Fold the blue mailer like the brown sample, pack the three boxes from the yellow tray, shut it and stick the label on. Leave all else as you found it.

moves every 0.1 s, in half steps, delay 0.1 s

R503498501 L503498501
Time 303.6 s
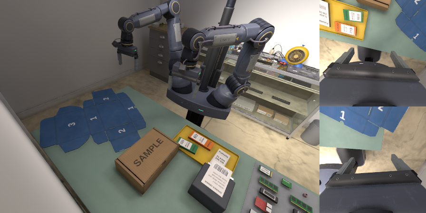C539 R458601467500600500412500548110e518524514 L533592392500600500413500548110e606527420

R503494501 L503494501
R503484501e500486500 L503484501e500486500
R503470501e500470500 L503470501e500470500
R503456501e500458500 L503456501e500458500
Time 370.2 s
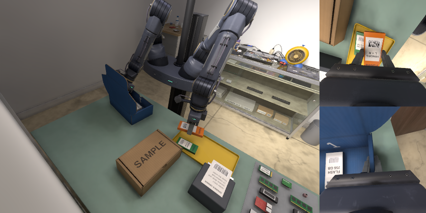C539 R446641434456580459432500573009e501523465 L539625370501600500521500598051e572511415

L398474526498446501500
L398478531498446501500e429492519
L396484538500446500500e424494521
L402490545500448500500
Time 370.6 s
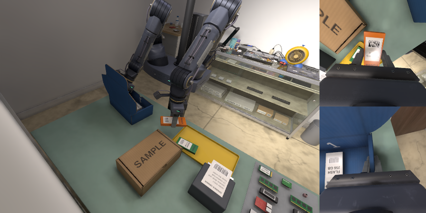C539 R446641434456580459432500573009e502523465 L521621375501600500488500599051e558509418

L401498553498450501500
L407504557498452501500
L408508564500456500500
L413508566500460500500
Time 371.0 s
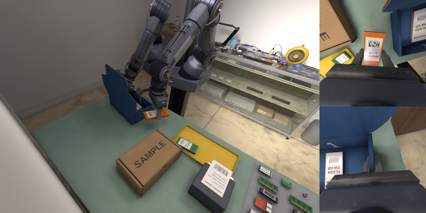C539 R446641434456580459432500573009e502523465 L501622387501600500455501589051e543509424

L418508570500468500500
L419508574499476503500
L420508576499480503500
L424512574500482500500
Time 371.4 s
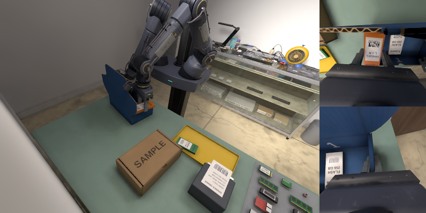C539 R446641434456580459432500573009e502523465 L484624402501600499438501579051e531511433

L431528566500484500500
L444548556500488500500
L460562542
L477564526
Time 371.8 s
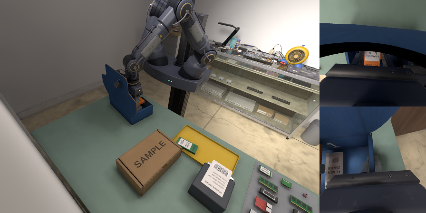C539 R446641434456580459432500573009e502522465 L472633413501600500431501573051e519517438

L491554513
L498538505501500502514
L500518500
L502508499500500500500
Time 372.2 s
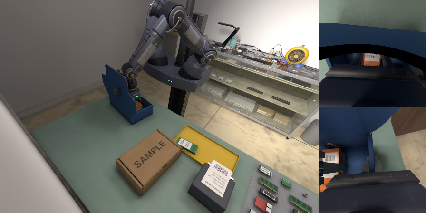C539 R446641434456580459432500573009e501523465 L470641415501600500431500573051e515522437

hold
hold
hold
L502500499
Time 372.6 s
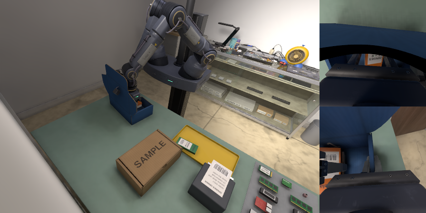C539 R446641434456580459432500573009e501523465 L470641415500600500432500573065e515523437

L505474496
L509444491497500499540
L519414483497500499540
L531410471500498500529
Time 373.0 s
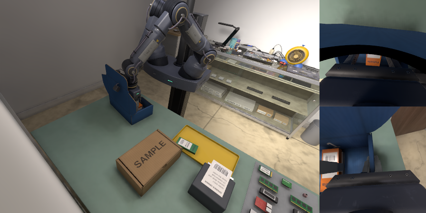C539 R446641434456580459432500573009e501523465 L472632413501600499431501573094e520516438

L550430446500494500500
L570468427502490499500
L581490417502490499500
L580496415500490500500
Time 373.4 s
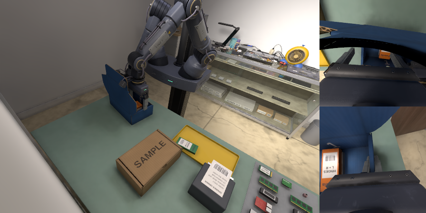C539 R446641434456580459432500573009e501523465 L487622397501600500427500568108e532510432

L581498417497490499500
L584500418499488498500
L589506425500488500500
L592512432500488500500
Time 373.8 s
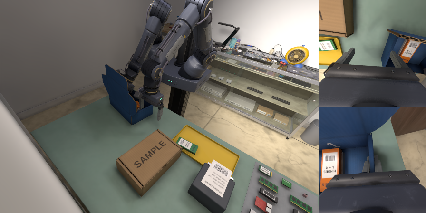C539 R446641434456580459432500573009e501523465 L503622382501600500422501563108e541511424

L596518437500490500500
L598522440500490500500
L600524444497490499500
L598522445497488499500
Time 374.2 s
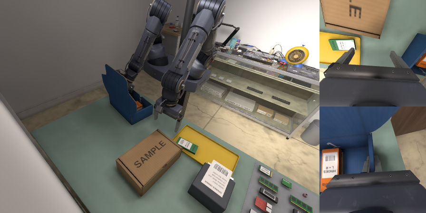C539 R446641434456580459432500573009e501523465 L523627369501600500418501557108e551513417

L596522446500490500500
L594520446500490500500
L572516461500492500500
L549510473499494498500
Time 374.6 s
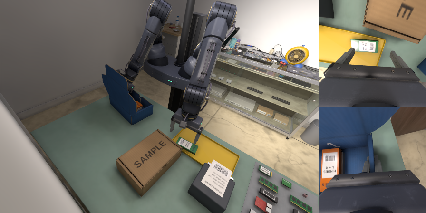C539 R446641434456580459432500573009e501523465 L542631358500600500414500551108e560517410

L523506487
L507500497
hold
L499498503
L499502503
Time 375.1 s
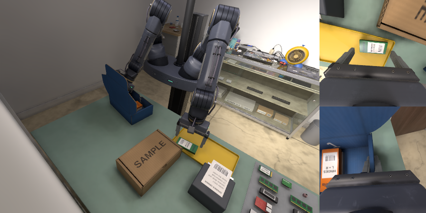C539 R446641434456580459432500573009e501523465 L545632356501600500413501550108e561518409

L500516500
L503530497
L503536497
L502534499
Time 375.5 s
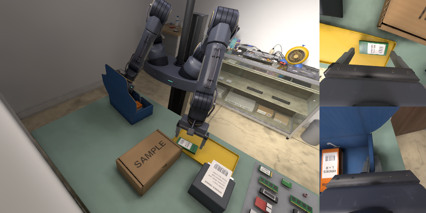C539 R446641434456580459432500573009e501523465 L546637356501600500413501550108e560522407

L498532501
L498528501
L499518503
L501518502499498498497
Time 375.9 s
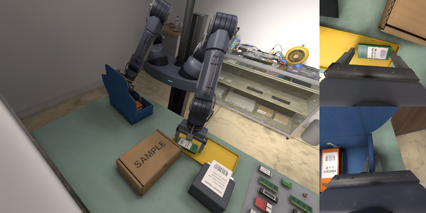C539 R446641434456580459432500573009e501523465 L545641356500600500414500550108e561524405

hold
hold
hold
L508514499495500494497
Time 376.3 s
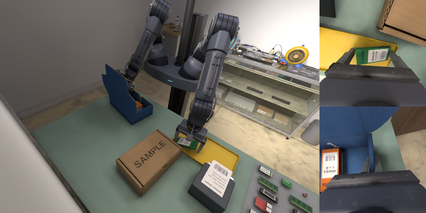C539 R446641434456580459432500573009e501523465 L544642356498600502413498550106e561525404

hold
L503506501498500495497
hold
L499496503499500498497
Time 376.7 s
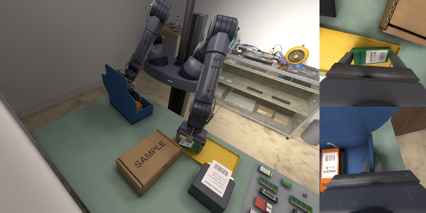C539 R446641434456580459432500573009e501523465 L545644356500600500413500550100e560525404

hold
hold
hold
L498468501
L494438505
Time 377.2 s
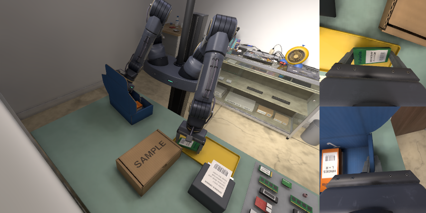C539 R446641434456580459432500573009e501522465 L546643356501600500413501550098e560524405

L472422521500504500500
L448426541500510500500
L424438556500514500500
L414452563500516500500
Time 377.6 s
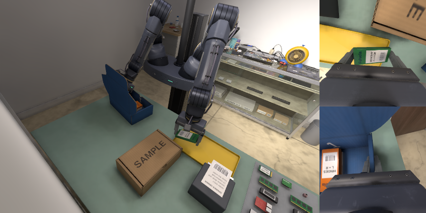C539 R446641434456580459432500573009e501523465 L538628361501600500416501554098e558513414

L411464565500516500500
L409472565500514500500
L405480567500510500500
L406492569502506499500
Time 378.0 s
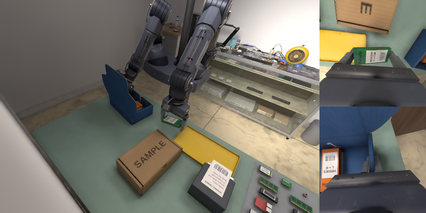C539 R446641434456580459432500573009e501523465 L520621374501600499422501562098e551509422

L404500570502504499500
L406506569500504500500
L409508570500506500500
L411508571500508500500
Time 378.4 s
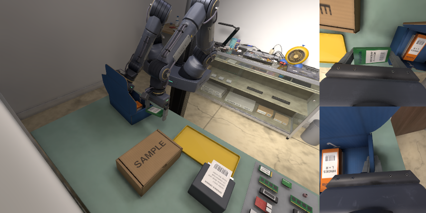C539 R446641434456580459432500573009e501523465 L498622389501600500424501566098e540509427

L410510578500510500500
L415512578500512500500
L420518576501510502500
L427530572501510502500
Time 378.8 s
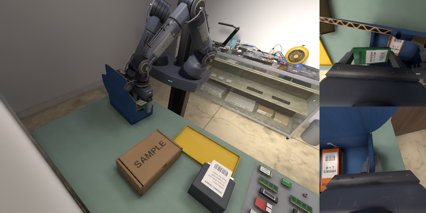C539 R446641434456580459432500573009e502522465 L482624403502600500429501571098e528512434

L445548558
L465558538
L484554518
L494540505498500501512
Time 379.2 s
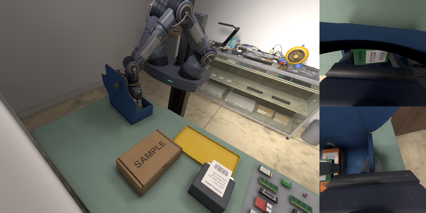C539 R446641434456580459432500573009e502522465 L472635414501600500431501573098e519519436

L500522500
hold
hold
hold
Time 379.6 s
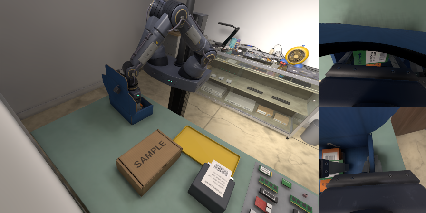C539 R446641434456580459432500573009e501522465 L472639414501600499432501573110e517521436

hold
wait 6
L504472498500500500460
L505448498500500500460
L504456498500500500460e530478489
